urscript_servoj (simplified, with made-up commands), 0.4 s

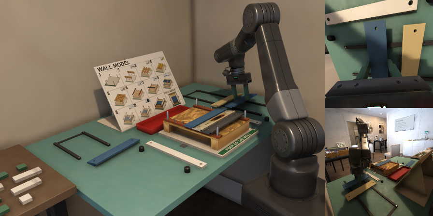R joints 18 43 70 -6 76 60, 542 -251 33, -19 -4 -98, 95 24 -19, 51. Torso joints 298. Base. Camera -444 788 534, 80 -48 -36, -53 -85 -5
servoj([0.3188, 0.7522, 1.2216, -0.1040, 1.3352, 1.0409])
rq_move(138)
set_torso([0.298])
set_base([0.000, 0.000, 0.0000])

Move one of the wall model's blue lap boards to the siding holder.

servoj([0.3325, 0.7899, 1.2212, -0.1186, 1.2899, 1.0358])
rq_move(114)
set_base([0.000, 0.000, 0.0005])
